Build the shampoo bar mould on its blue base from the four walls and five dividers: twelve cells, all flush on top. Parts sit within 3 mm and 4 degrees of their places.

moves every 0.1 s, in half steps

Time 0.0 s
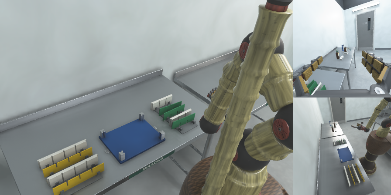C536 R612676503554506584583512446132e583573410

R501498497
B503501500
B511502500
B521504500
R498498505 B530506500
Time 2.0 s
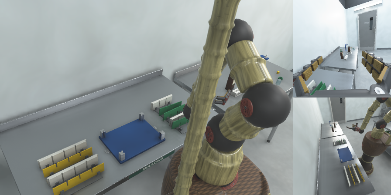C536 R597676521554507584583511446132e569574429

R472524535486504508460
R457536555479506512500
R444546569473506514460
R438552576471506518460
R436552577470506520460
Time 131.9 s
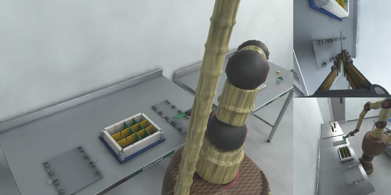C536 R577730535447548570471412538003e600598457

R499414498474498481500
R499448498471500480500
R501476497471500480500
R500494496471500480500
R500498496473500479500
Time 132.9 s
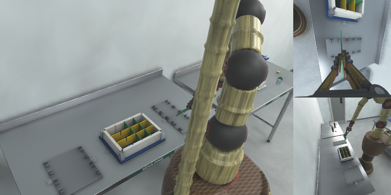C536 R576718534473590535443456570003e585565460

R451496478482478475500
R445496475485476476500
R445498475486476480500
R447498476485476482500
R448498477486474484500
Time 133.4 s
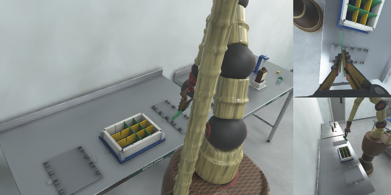C536 R563718529488598518423479560003e573557471

R449498479486474484500
R445496476484474485500
R439494473484470485500
R432496471488466488500
R424498468492462493500
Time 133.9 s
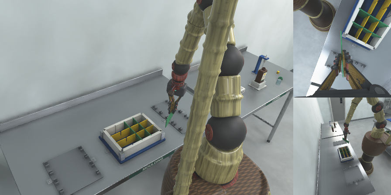C536 R547719523499600504408498539003e559557472

R420498468497462497500
R420496468500460500500
R420496468501460502500
R420496468502460504500
R419496471502460504500
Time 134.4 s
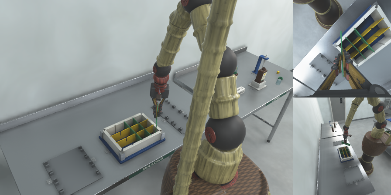C536 R526719514500600503400500504003e546557468

R419496471501460502500
R419496471501460502500
R420498468501460502500
R422498467499462503500
R422498469499462503500
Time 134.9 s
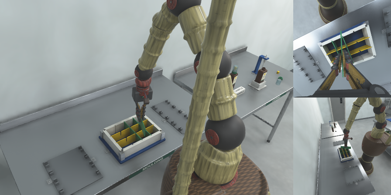C536 R504719506499600504405500469003e534558462

R421500472499460503500
R426506472501462502500
R439516477501470502500
R456526480499478503500
R475530489499486503500
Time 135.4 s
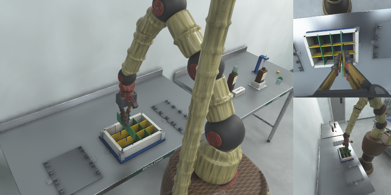C536 R486723499498600503418500442003e523562460

R494528496
R502518499
R504506500501500502500
hold
hold
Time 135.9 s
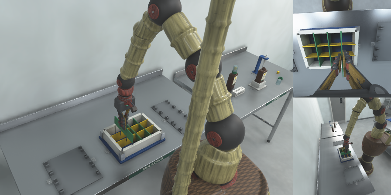C536 R485727499497600503420499440003e521566461

hold
hold
R502498499
hold
R504496498
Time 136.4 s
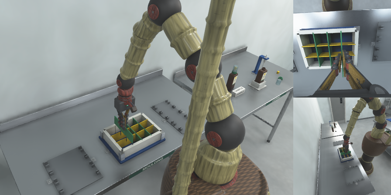C536 R485728499497600503420499440003e521566462

R506496499
hold
hold
hold
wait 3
R504498498
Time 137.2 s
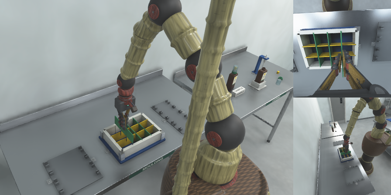C536 R485727499497600503420499440003e521566462

R503500497
R503502497
R502504499
R502506499
R504506498
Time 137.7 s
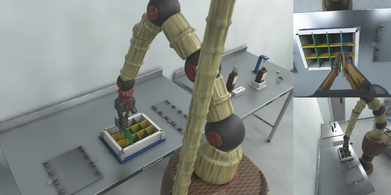C536 R485729499497600503420499440003e520567462

R505504496
R505504496
R505508496
R504512498
R503520501497500499500
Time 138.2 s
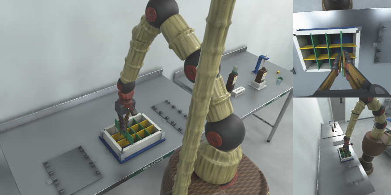C536 R485732498497600503420499440003e519569463

R501524502494500496500
R501526502
R502522499
R504524498500500500500
R504524498
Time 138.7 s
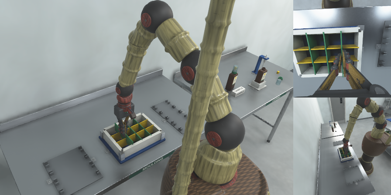C536 R485740499499600500420499440003e516575467

R504524498
R502518499
R502512499
R504506498
hold
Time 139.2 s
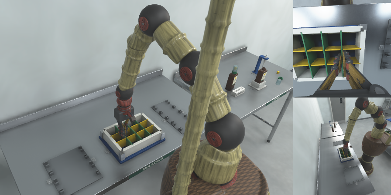C536 R485744499499600500420499440003e514579469

hold
R504500498500500500510
R502498499500500500509
hold
hold
hold
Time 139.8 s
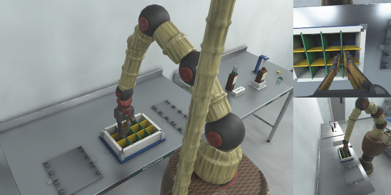C536 R485745499499600500420499440014e514579469

R504496498
hold
hold
hold
R502486499
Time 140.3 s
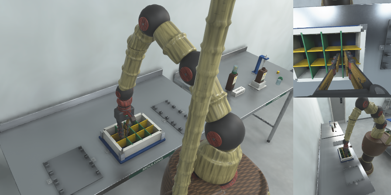C536 R485744499499600500420499440015e514579469

R502472499500500500540
R504442498500500500540
R508416494500500500540
R520402482501500502540
R534408465500500500540
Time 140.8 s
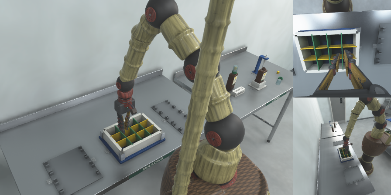C536 R486729497499600500420499440016e521567462

R545414453500500500540
R545422453499500498539
R533442467
R517464484
R506482495
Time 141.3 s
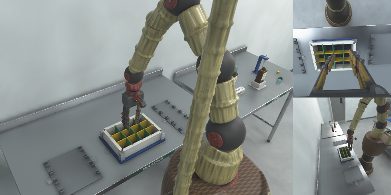C536 R495712488499600501420500440054e532553450

hold
hold
hold
hold
hold
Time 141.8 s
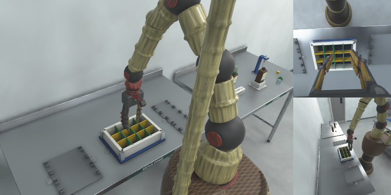C536 R495712488500600500420500440060e532552450

hold
hold
hold
hold
hold
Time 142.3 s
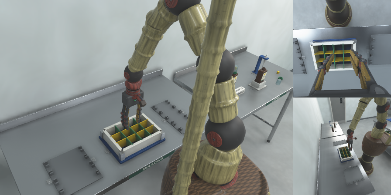C536 R495712488500600500420500440060e532552450

hold
hold
hold
hold
hold
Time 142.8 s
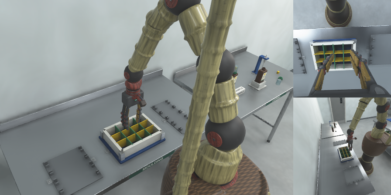C536 R495712488500600500420500440060e532552450

done
